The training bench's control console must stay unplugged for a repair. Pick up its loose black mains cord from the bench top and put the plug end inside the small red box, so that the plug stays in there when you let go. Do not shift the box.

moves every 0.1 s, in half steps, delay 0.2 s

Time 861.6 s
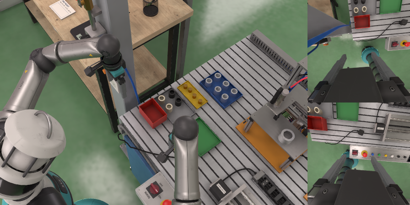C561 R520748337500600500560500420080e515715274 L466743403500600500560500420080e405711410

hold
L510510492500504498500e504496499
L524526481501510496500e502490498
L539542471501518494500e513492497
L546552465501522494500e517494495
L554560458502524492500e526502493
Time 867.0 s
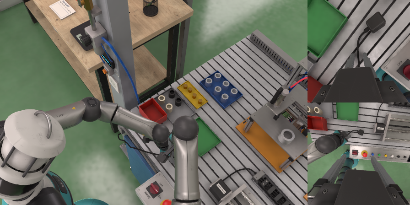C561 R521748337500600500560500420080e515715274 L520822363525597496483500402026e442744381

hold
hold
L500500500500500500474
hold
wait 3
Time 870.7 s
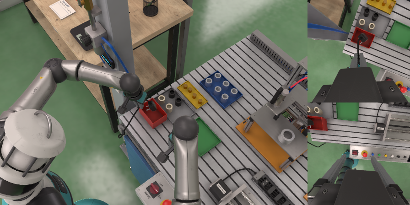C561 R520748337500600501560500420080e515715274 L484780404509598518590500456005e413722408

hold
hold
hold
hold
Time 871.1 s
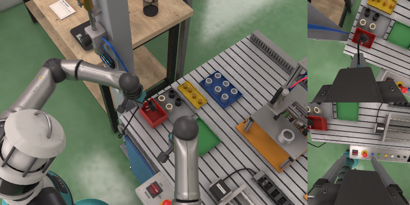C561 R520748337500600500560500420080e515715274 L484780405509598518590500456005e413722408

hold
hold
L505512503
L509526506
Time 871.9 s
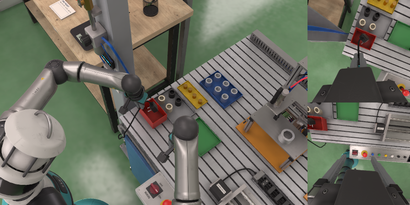C561 R521748337500600500560500420080e515715274 L485785406509598518590500456005e414724407

L500538500
L500534500
L502528500
L500522500
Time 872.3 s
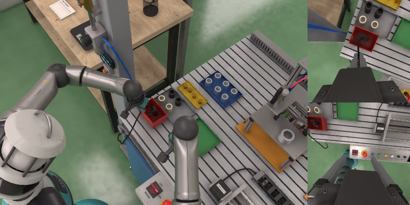C561 R520748337500600500560500420080e515715274 L486794406509598518590500456005e414728406

L500512500
hold
hold
hold
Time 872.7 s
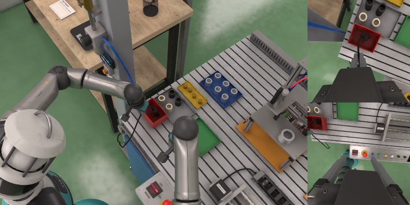C561 R520748337500600500560500420080e515715274 L486799406509598518590500456005e415731406

L500500502500500500531
hold
hold
hold
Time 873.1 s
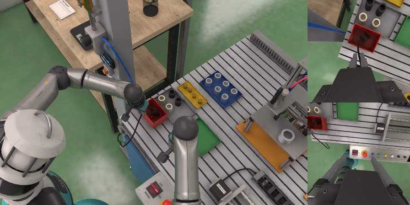C561 R520748337500600500560500420080e515715274 L486799406509598518590500456015e415731406

hold
hold
L498492498
L497474493
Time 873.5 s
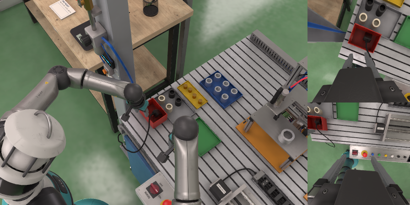C561 R520748337500600500560500420080e515715274 L486799406509598518590500456036e415731406

L496458491
L494448489
L491444486
L488442481
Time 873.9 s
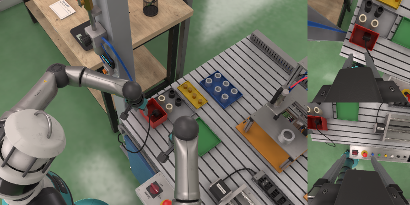C561 R520748337500600500560500420080e515715274 L485792404509598518590500456036e414728406

L486448481
L486456481500500500500
L490470488
hold
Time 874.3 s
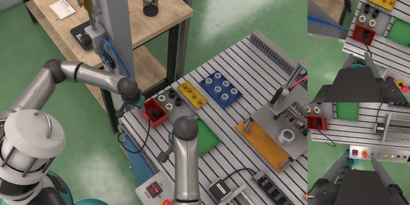C561 R520748337500600500560500420080e515715274 L482781401509598518590500456036e412723408

L500498500
L500500500
hold
hold
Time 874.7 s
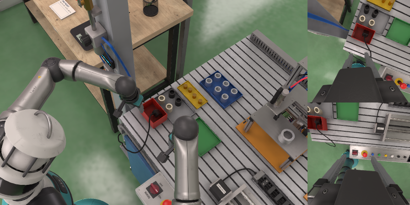C561 R520748337500600500560500420080e515715274 L482778399509598518590500456036e412722408

hold
hold
hold
hold
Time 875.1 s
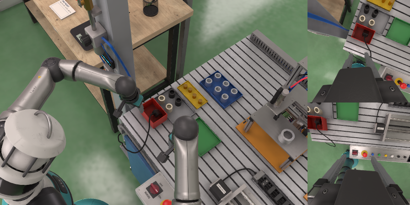C561 R520748337500600500560500420080e515715274 L482778399509598518590500456036e412722408

hold
hold
hold
hold
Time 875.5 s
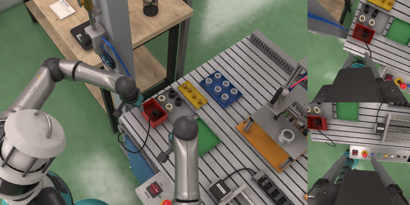C561 R520748337500600500560500420080e515715274 L482778399509598518590500456036e412722408

done
